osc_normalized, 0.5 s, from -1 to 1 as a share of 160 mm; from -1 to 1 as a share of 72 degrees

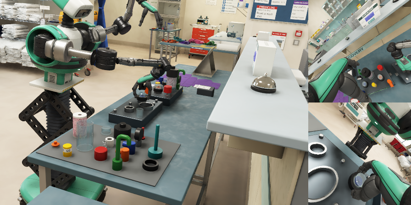R 465 31 79, -2 1 -100, -100 1 2, 54, tips 16 13 125, 24 81 126, 6 81 125, -10 40 64, -21 39 58. L 427 254 447, 0 0 -100, -100 0 0, 96, tips 15 12 123, 21 -106 124, 4 -106 125, -13 -107 122, -28 -104 102. Base. Camera 819 -1459 575, -18 93 -33, 97 21 8

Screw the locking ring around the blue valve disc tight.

[-0.016, 0.000, -0.008, -0.003, 0.000, -0.644, 0.23, 0.000, 0.045, -0.012, -0.001, -0.033, -0.001, 0.000, -0.027, -0.005, 0.001, 0.000, -0.025, -0.002, 0.001, -0.014, 0.000, 0.000, 0.000, 0.000, 0.000, 0.000, -1.00, 0.000, 0.000, 0.000, 0.000, 0.000, 0.000, 0.000, 0.000, 0.000, 0.000, 0.000, 0.000, 0.000, 0.000, 0.000, 0.000, 0.000, 0.000]
